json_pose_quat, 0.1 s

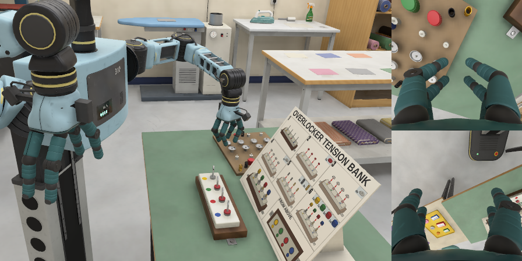R 259 -397 348, 0 0 -100, 0 100 0, 112, tips 19 -66 131, 19 66 131, -19 66 131, -19 -66 131. L 395 312 87, 0 -1 -100, -57 -82 0, 28, tips 19 22 131, 19 -22 131, -19 -22 131, -19 21 131. Base. Camera 578 -807 660, -23 87 -44, 96 28 5
{"right": {"position": [0.259, -0.397, 0.348], "rotation": [0.001, 0.000, -1.000, -0.001], "gripper": 0.112, "thumb": [0.019, -0.066, 0.131], "index": [0.019, 0.066, 0.131], "middle": [-0.019, 0.066, 0.131], "ring": [-0.019, -0.066, 0.131]}, "left": {"position": [0.395, 0.312, 0.087], "rotation": [0.003, 0.954, -0.299, 0.004], "gripper": 0.028, "thumb": [0.019, 0.022, 0.131], "index": [0.019, -0.022, 0.131], "middle": [-0.019, -0.022, 0.131], "ring": [-0.019, 0.021, 0.131]}, "base": [0.000, 0.000, 0.000]}

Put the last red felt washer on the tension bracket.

{"right": {"rotation": [0.000, 0.000, -1.000, -0.001]}, "left": {"position": [0.390, 0.397, 0.071], "rotation": [-0.001, 0.979, -0.204, 0.000], "gripper": 0.027, "middle": [-0.019, -0.021, 0.131]}}
